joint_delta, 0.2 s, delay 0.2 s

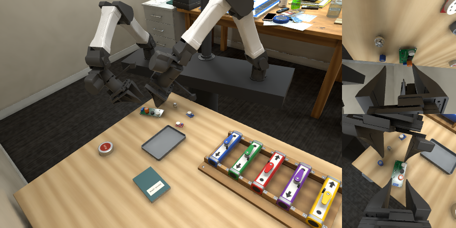R joints 11 41 84 61 55 79, 427 -93 82, -19 55 -81, 94 34 1, 36. L joints 39 25 108 13 67 -30, 380 -23 56, 15 -63 -76, 97 24 0, 68. Camera 1018 481 655, -62 -45 -64, -51 85 -10

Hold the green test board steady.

R500500503495497507500 L501510499490498494500
